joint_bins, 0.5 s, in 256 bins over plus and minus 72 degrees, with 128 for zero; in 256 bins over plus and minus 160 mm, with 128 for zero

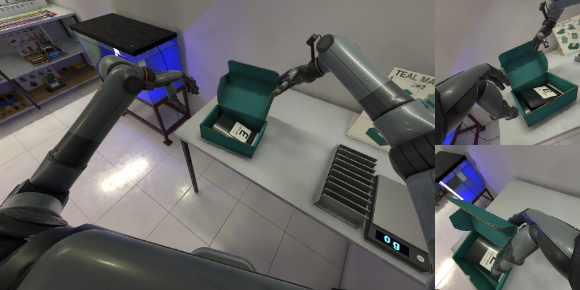R joints 70 36 -46 58 93 -69 46, 724 -67 992, -38 67 -64, 89 8 -45, 96, tips 17 -13 122, 29 106 124, 6 107 125, -18 107 121. L joints 12 50 0 122 67 -64 16, 575 230 1011, 14 -41 -90, -90 33 -29, 55, tips 17 -11 123, 27 -82 125, 6 -83 124, -16 -83 121. Torso joints 630. Base. Camera 123 17 1377, 59 14 -79, 23 -97 0

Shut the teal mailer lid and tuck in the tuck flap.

136 129 128 131 135 104 152 255 128 128 128 128 128 128 128 128 128 128 128 128 128 128 128 128 128 128 128 147 128 128 128 128 128 128 128 128 128 128 128 128 128 128 128 128
